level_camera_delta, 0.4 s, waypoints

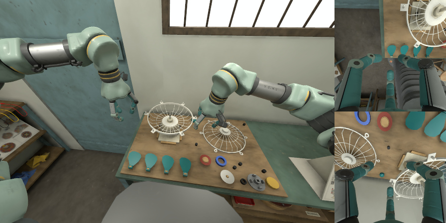R 172 378 375, -7 98 20, -93 -14 35, 83, tips 0 -50 147, 43 25 146, -43 25 147. L -178 300 348, 2 100 3, 92 -3 40, 42, tips 0 29 146, 25 -15 146, -26 -14 146. Base. Camera 595, 0 64 77, 100 0 0

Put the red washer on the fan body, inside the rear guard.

R525573418487431490501t500500500i500500500m499501500 L491495493498500501501t500500500i500500500m500500500 B500500500
